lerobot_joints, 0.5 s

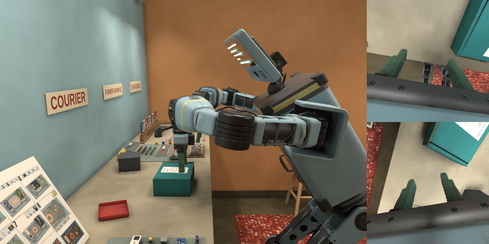R joints 133 51 -92 117 94 -79 -63, 489 -184 168, 20 17 -97, 74 62 26, 50. L joints 131 45 -90 106 99 -94 62, 495 208 163, 0 -1 -100, 1 -100 1, 80. Torso joints 364. Base. Camera 366 1250 494, 11 -98 -16, -99 -11 -4
{"right_j1.pos": 133.1, "right_j2.pos": 50.6, "right_j3.pos": -92.3, "right_j4.pos": 117.3, "right_j5.pos": 94.2, "right_j6.pos": -79.4, "right_j7.pos": -62.5, "right_grip.pos": 45, "left_j1.pos": 130.7, "left_j2.pos": 44.8, "left_j3.pos": -90.4, "left_j4.pos": 106.3, "left_j5.pos": 99.3, "left_j6.pos": -94.1, "left_j7.pos": 62.5, "left_grip.pos": 73, "t1.pos": 364.0, "forward.pos": 0.0, "left.pos": 0.0, "turn_left.pos": 0.0}

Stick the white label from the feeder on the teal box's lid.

{"right_j1.pos": 133.1, "right_j2.pos": 50.6, "right_j3.pos": -92.2, "right_j4.pos": 117.3, "right_j5.pos": 94.2, "right_j6.pos": -79.5, "right_j7.pos": -62.5, "right_grip.pos": 45, "left_j1.pos": 130.8, "left_j2.pos": 46.3, "left_j3.pos": -90.2, "left_j4.pos": 106.5, "left_j5.pos": 99.3, "left_j6.pos": -94.8, "left_j7.pos": 61.3, "left_grip.pos": 73, "t1.pos": 363.9, "forward.pos": 0.2, "left.pos": -0.1, "turn_left.pos": 0.0}
